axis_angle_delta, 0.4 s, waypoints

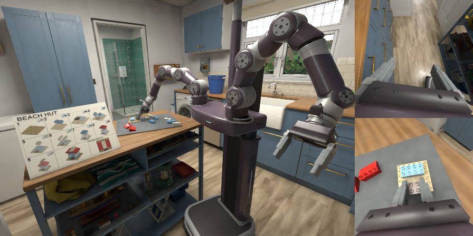R 401 -650 42, 63 -14 -76, -21 -98 0, 31. L 156 514 183, 67 3 -74, 1 -100 -3, 94. Base. Camera 623 759 464, -37 -88 -31, -91 40 -4

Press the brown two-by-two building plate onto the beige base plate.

right position: 0.0 0.0 -0.8; rotation: -0.06 0.72 -0.69 0.7; gripper: 1.9
left position: 0.0 0.0 0.0; rotation: -0.98 -0.17 -0.04 0.1
base: 0.0 0.0 0.0
